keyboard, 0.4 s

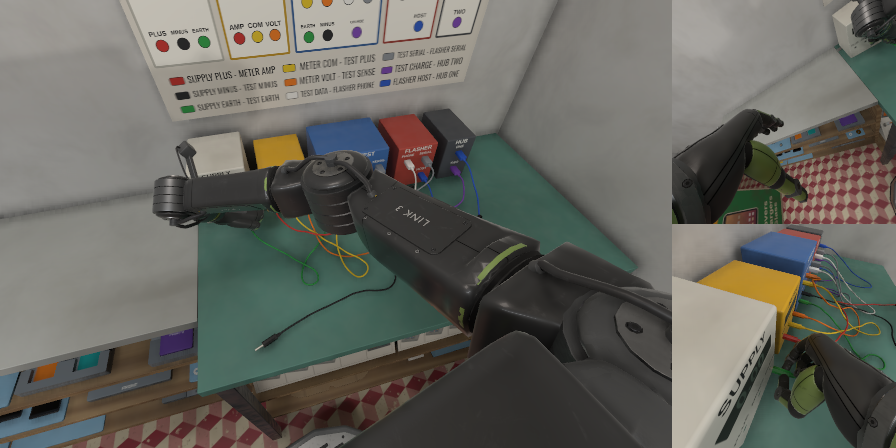R -208 545 495, -21 88 43, 96 10 26, 0, tips 17 37 105, 19 56 107, 7 44 67, -10 40 59, -21 39 54. L -435 319 34, 1 100 0, 49 0 -87, 96, tips 15 12 123, 21 -106 124, 4 -106 125, -13 -107 122, -28 -104 102. Base. Head -29 49. Camera 577, 0 76 65, 100 0 0

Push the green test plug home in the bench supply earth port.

R> a2 r1 w6 middle 0 1 -3 ring -1 2 -3 little 0 1 -1
